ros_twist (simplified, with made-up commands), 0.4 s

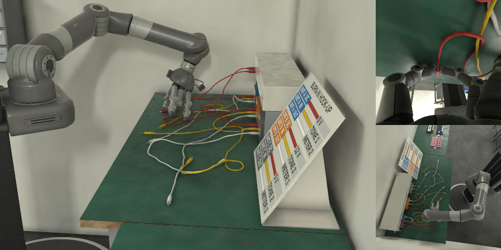R 564 101 7, -46 -1 -89, -15 -98 9, 14, tips 0 -20 157, 30 125 156, 0 18 160, -30 123 158. Base. Camera -120 -1391 560, 43 83 -35, 89 -46 0

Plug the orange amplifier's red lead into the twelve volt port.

twist: {linear: {x: 0.000, y: -0.001, z: -0.001}, angular: {x: 0.01, y: 0.00, z: 0.00}}
gripper: {position: 0.002}
thumb: {thumb_x: 0.000, thumb_y: 0.017, thumb_z: 0.001}
index: {index_x: 0.000, index_y: 0.000, index_z: 0.000}
middle: {middle_x: 0.000, middle_y: -0.020, middle_z: -0.001}
ring: {ring_x: 0.000, ring_y: 0.000, ring_z: 0.000}
cmd_vel: {linear: {x: 0.000, y: 0.000}, angular: {z: 0.000}}
